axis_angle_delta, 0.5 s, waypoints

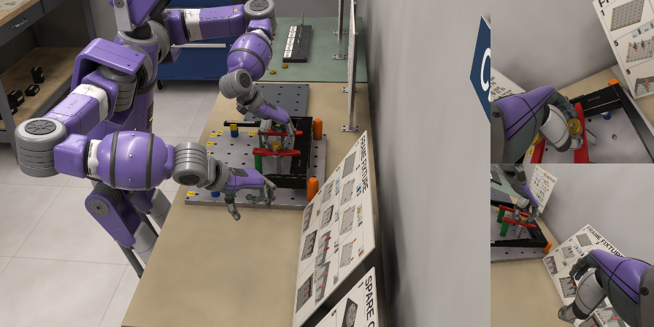R 392 -380 164, 14 10 -99, 80 57 17, 62, tips 15 8 124, 23 85 125, 6 85 126, -10 41 66. L 415 -17 108, 0 -1 -100, -95 -30 0, 35, tips 15 -22 124, 24 -71 125, 7 -72 125, -10 -40 66. Base. Camera 557 -1336 924, -15 82 -55, 99 14 -6

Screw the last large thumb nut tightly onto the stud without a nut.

right position: 0.0 0.0 0.0; gripper: 6.2; thumb: 0.0 0.0 0.0; index: 0.0 0.0 0.0; middle: 0.0 0.0 0.0; ring: 0.0 0.0 0.0
left position: -0.2 0.0 0.0; rotation: 0.04 0.03 1.00 17.9; gripper: 3.5; thumb: 0.0 0.1 0.0; index: 0.0 0.0 0.0; middle: 0.0 0.0 0.0; ring: 0.0 0.0 0.0
base: 0.0 0.0 0.0
